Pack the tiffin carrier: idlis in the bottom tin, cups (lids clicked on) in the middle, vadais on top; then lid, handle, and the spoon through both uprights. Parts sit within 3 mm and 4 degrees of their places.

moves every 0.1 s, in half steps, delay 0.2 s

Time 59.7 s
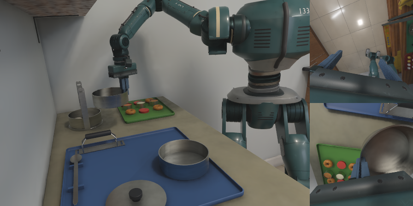C518 R464563482500600500420500439003e505466527 L688540372500600500402500520110e738501426

R460536576500528500500
R470552551501522502500
R484550524501516502500
R495534507501510502500
hold
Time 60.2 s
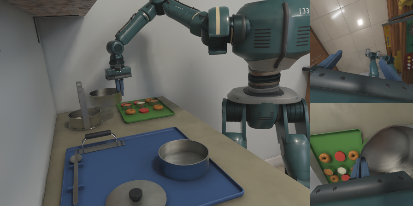C518 R455571502501600500408501461003e507470532 L688540372500600500402500520110e738501426

hold
R500498500
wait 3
R500498500500500503500
hold
hold
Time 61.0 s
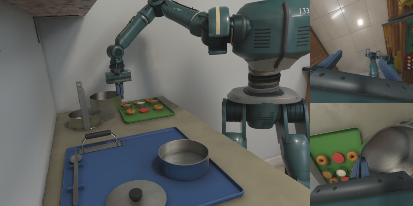C518 R455574502501600500407501463003e505472531 L688540372500600500402500520110e738501426

hold
R482500491
R463500484
R441500474
R423498468
